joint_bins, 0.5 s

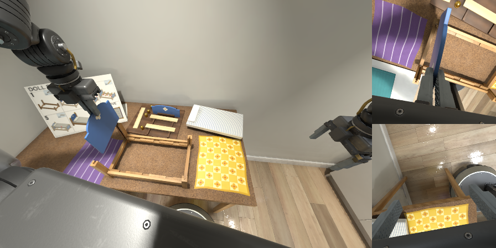R joints 127 54 -125 117 -78 17 47, 450 -397 243, 0 0 -100, -98 -18 0, 110. L joints 158 63 -137 134 -83 30 -14, 347 422 320, 0 0 -100, 27 -96 1, 5. Torso joints 727. Base. Camera 125 20 638, 62 16 -77, 26 -97 0

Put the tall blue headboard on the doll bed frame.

128 128 128 128 128 128 128 255 153 137 105 144 128 127 108 11 128 128 128 128
